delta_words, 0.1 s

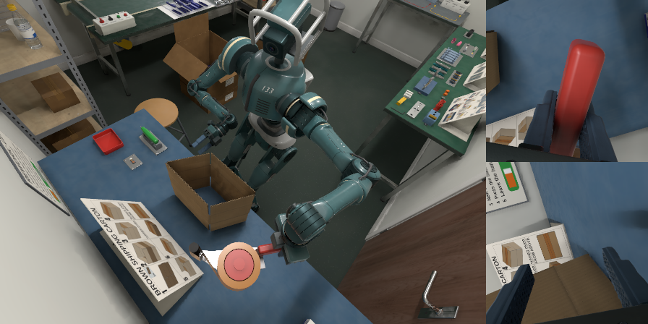R -114 913 687, -72 36 -60, 28 93 21, 70. L 181 656 169, -1 100 0, 20 0 -98, 22. Base. Camera 1019, 9 82 56, 99 -11 0

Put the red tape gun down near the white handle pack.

R left 1 away 1 tipaway 0 L left 2 up 2 away 1 tipleft 1 close 22 B491512532
